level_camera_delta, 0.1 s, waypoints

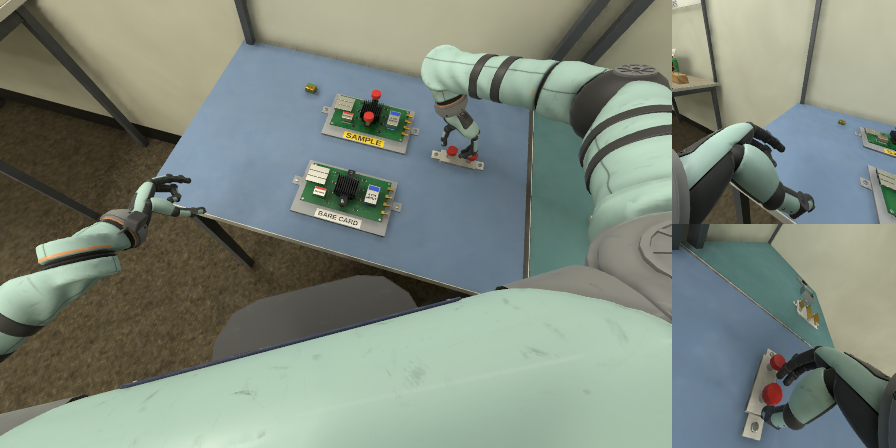R 301 564 444, 0 100 0, 80 0 -59, 37, tips 13 15 104, 20 64 105, 5 65 105. L -267 478 258, 65 65 40, 53 0 -85, 42, tips 13 -2 104, 13 -77 105, 5 -36 62. Base. Head -14 63. Camera 608, 1 92 39, 100 -2 0

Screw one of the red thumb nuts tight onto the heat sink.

R500504500500500500490t501510498i499494499m500494499 L500500500500500500499t500501500i500500500m500500500 B500500500 E501498
